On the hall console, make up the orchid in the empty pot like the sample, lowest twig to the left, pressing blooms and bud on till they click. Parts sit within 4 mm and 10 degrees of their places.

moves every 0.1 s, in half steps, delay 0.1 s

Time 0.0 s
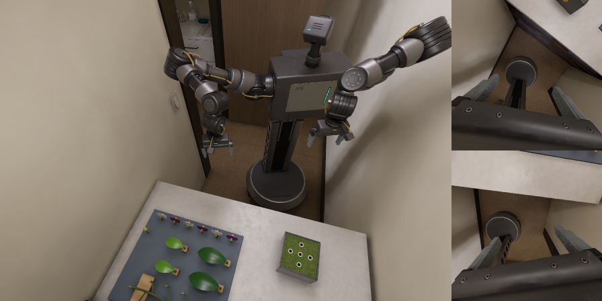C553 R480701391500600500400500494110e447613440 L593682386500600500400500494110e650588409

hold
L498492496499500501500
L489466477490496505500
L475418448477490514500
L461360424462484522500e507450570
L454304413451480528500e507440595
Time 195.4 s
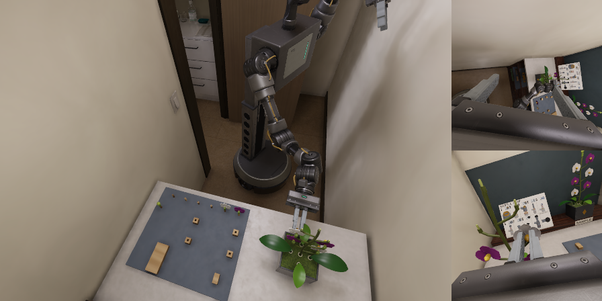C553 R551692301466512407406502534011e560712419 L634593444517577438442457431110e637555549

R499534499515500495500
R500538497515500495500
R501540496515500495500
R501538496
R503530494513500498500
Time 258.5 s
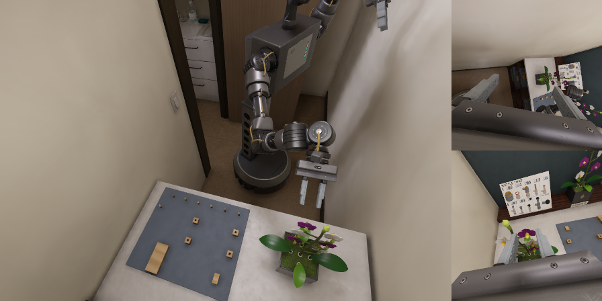C553 R551658312480555419403502525036e532686393 L634593444517577438442457431110e637555549

R433572553500500500500
R435582549
R433586548
R436586547
R435584549e475574569
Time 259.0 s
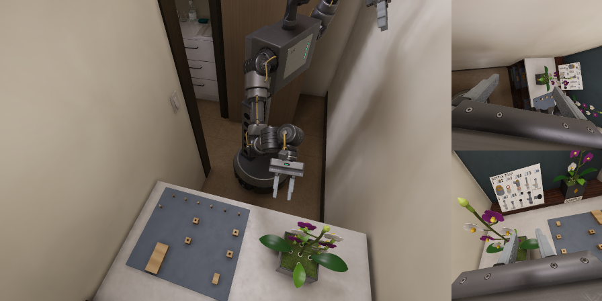C553 R537674323481554418403502524036e527704404 L634593444517577438442457431110e637555549

R435580549501502501503e480570573
R432578552503502500500e483566576
R431576553e487560577
R428574553504502498500e494556578
R426574555e500550578
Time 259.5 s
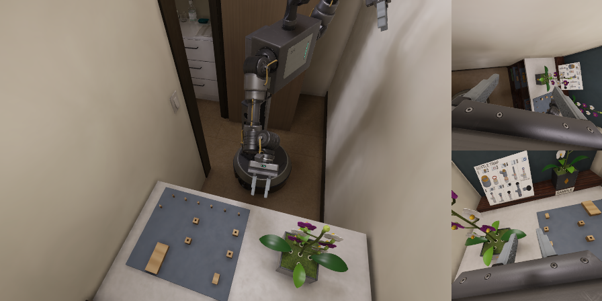C553 R520694335481555419403502524039e522722423 L634593444517577438442457431110e637555549

R426574555506502500500e508546575
R428572556504504501504e518538573
R426572555504504501500e529532566
R426570555503502500500
R425572554504502498500
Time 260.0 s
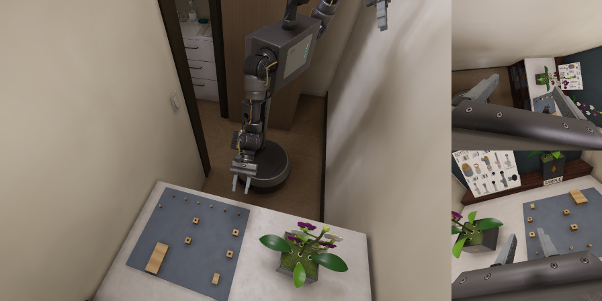C553 R502712349480558421403501526043e526733441 L634593444517577438442457431110e637555549

R426570555504504498503
R426568555504504501500
R426568555504504501500e584424395
R424570555506502500500e543400359
R426572555505502497503e497390347
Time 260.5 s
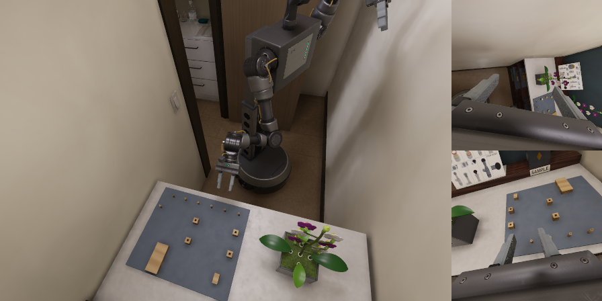C553 R481732363478560423404501528046e553721426 L634593444517577438442457431110e637554549

R428572556504502498500e445402370
R429572555504502498500e423426404
R435566549504502498500e430482467
R444562541504502498500e453534522
R459554528
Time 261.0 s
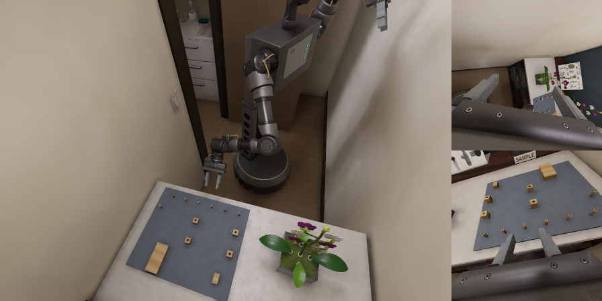C553 R466748374478562425404501529049e541707407 L634593444517577438442457431110e637555549

R472548513503502500500
R486544498e520564580
R492540490e516558578
R497536489e510550573
R498532490e504540565
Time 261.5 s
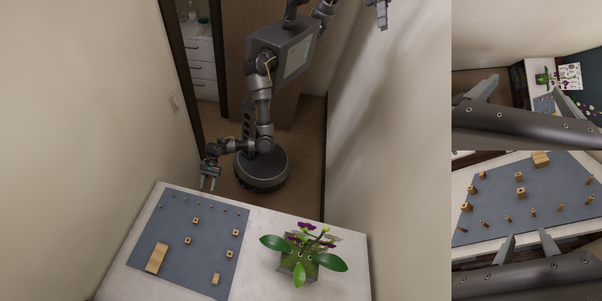C553 R459761377478564426404501529049e540722424 L634593444517577438442457430110e637555549

R500524492e501526544
R500514494500500500500
R501506496
hold
hold
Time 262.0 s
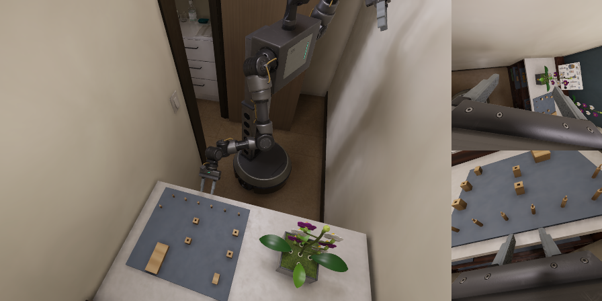C553 R459766375478564427404501530049e541728433 L634593444517577438442457431110e637555549

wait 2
R499502499
R498508493
R497514489
R495520485
R493518483501500501500
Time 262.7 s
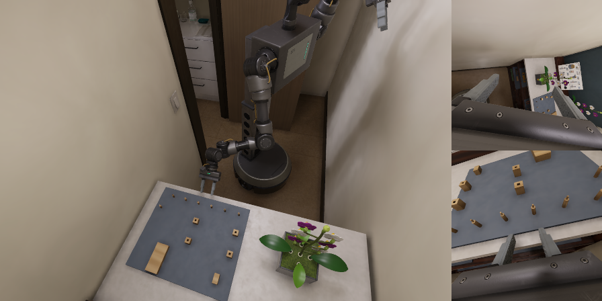C553 R458768373478564427404501530049e540729435 L634593444517577438442457431110e637555549

R495514482
R495508479
R493504475
R490498469
R488500460
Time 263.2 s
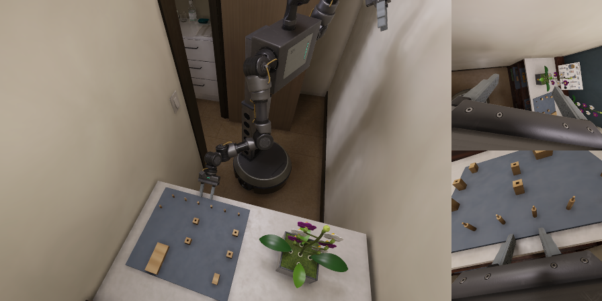C553 R457771369478565427404500530049e538730436 L634593445517577438442457431110e637555549

R485502454
R485504451
R485504454
R488504457e481492485
R488504457
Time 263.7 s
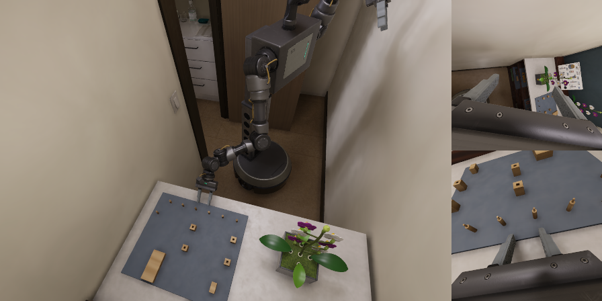C553 R454770360477565427405500530049e534729435 L634593444517577438442457431110e637555549

R489504455
R486506455
R488506457
R488506457
R488506457
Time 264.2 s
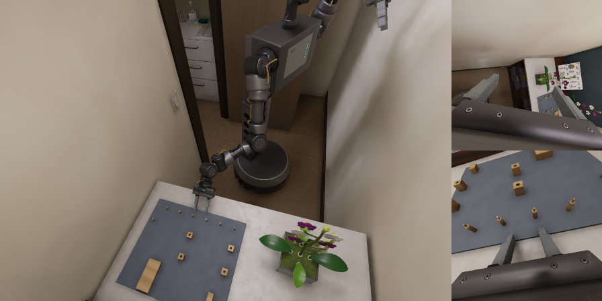C553 R451770351477565427405500530049e528728431 L634593445517577438442457431110e637554549

R486506455
R486506455
R488506457
R489504458
R491504468
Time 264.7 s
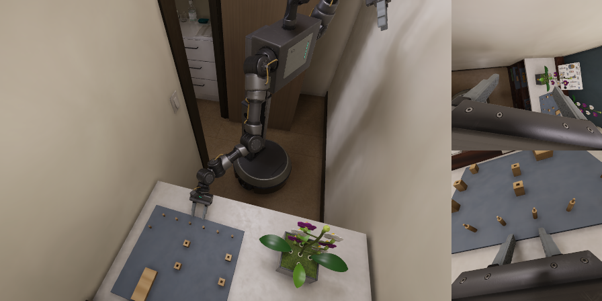C553 R448770340477565427405500530049e520724427 L634593445517577438442457431110e637554549

R495502479
R501490499
R509474514
R511444529e538504499
R513418536
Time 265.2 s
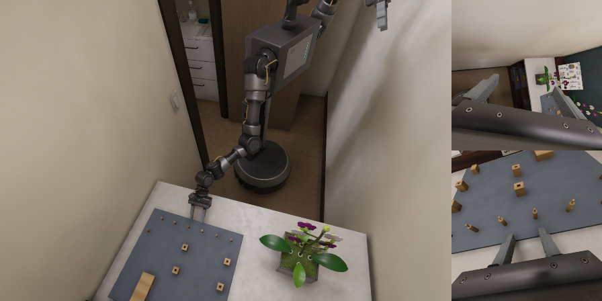C553 R447768338477565427405500530049e520724426 L634593444517577438442457430110e637554549

R511402539
R512402535
R507420528
R505446518
R502474510
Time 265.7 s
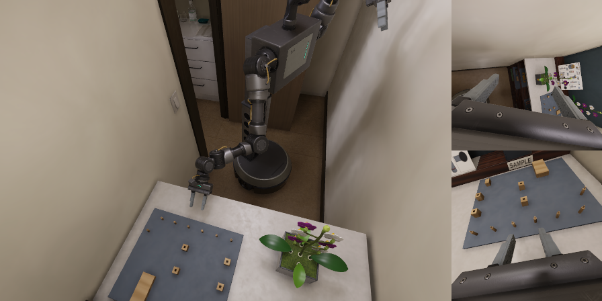C553 R450746347477565427404500530049e529723424 L634593444517577438442457431110e637554549

R500490503
hold
hold
hold
hold
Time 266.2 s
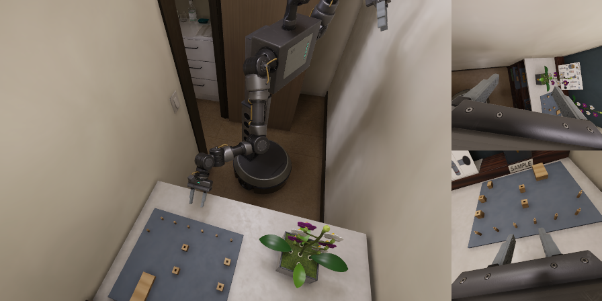C553 R450744348478565427404500530049e530723424 L634593444517577438442457431110e637554549

hold
R501500499
hold
hold
R500500500
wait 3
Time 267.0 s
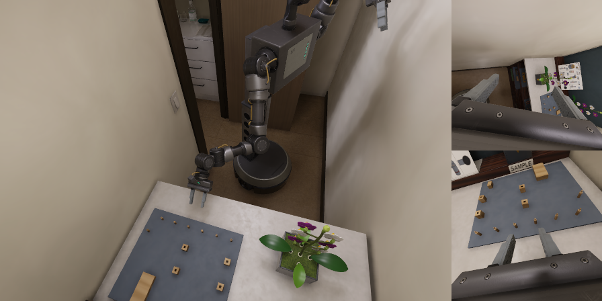C553 R451744348478565427404500530049e529723424 L634593444517577438442457431110e637554549

hold
hold
hold
hold
hold
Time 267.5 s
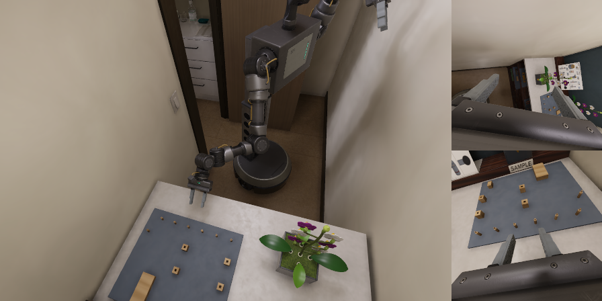C553 R451744348478565427404500530049e529723424 L634593444517577438442457431110e637554549

done
